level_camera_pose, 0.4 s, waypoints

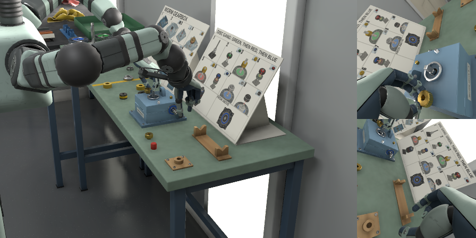R 23 524 1199, 0 100 -1, 52 1 86, 20, tips 13 16 105, 13 62 105, 5 37 62, -9 34 55. L -99 606 1579, 1 100 0, -96 1 27, 3, tips 2 -35 99, 21 -52 105, 5 -48 104, -9 -36 47. Base. Camera 695, 0 42 91, 100 -1 0
R506631550500600499552501586020t500500500i500500500m500500500r500500500 L475652645501600500404501527003t500500500i500500500m500500500r500500500 B500500500

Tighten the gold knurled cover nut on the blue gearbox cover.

R505631549500600499552500586020r500500499 L474651644500600499400500504019t511513504i500496501m498495501
